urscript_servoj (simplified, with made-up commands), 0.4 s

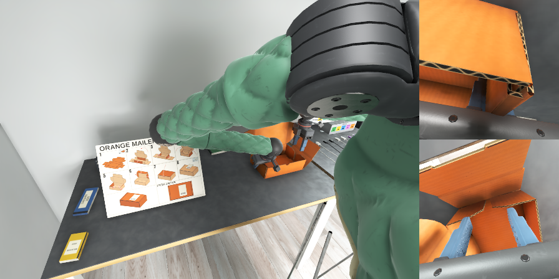R joints 64 24 -89 89 66 -79 -44, 754 5 112, 0 1 -100, -93 -36 0, 55. L joints 46 46 -87 108 21 -77 101, 662 227 20, 42 21 -88, -44 90 0, 10. Torso joints 865. Base. Camera -222 378 700, 85 11 -51, 13 -99 1
right: servoj([1.1115, 0.4274, -1.5617, 1.5568, 1.1520, -1.3803, -0.7685])
right: rq_move(128)
left: servoj([0.7980, 0.8017, -1.5175, 1.8847, 0.3748, -1.3416, 1.7661])
left: rq_move(233)
set_torso([0.865])
set_base([0.000, 0.000, 0.0000])

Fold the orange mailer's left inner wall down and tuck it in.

right: servoj([1.1014, 0.4814, -1.4907, 1.5962, 1.1796, -1.4201, -0.5139])
left: servoj([0.7841, 0.7921, -1.5282, 1.8613, 0.3226, -1.3297, 1.7886])
left: rq_move(235)
set_torso([0.864])
set_base([0.000, 0.000, 0.0006])
